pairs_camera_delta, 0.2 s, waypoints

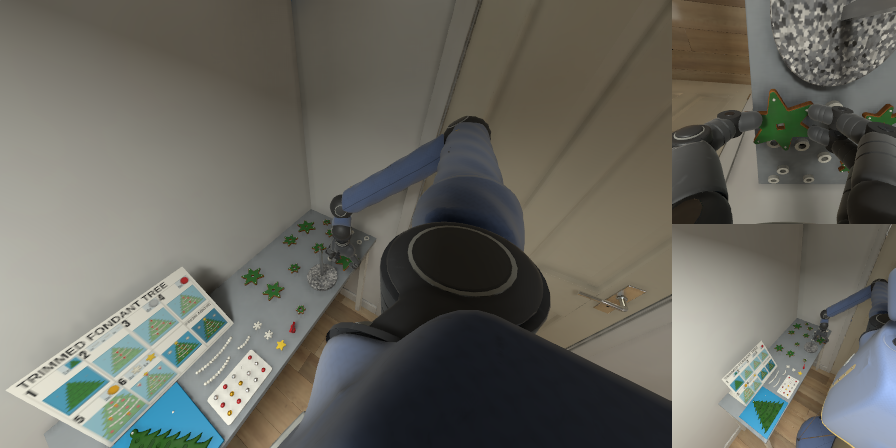R 39 178 1067, 6 59 80, -85 -39 36, 57, tips 0 -39 165, 15 38 166, -15 43 167. Base. Head -55 43. Camera 897, 0 -73 -68

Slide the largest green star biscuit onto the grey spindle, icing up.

position x=+15 y=-15 z=+6 rotation rx=+12.9 ry=+1.9 rz=-5.8 grip=+1 thumb thumb_x=+0 thumb_y=-2 thumb_z=+0 index index_x=+0 index_y=+1 index_z=+2 middle middle_x=+0 middle_y=-2 middle_z=+1 | base forward=+0 left=+0 turn_left=+0.0
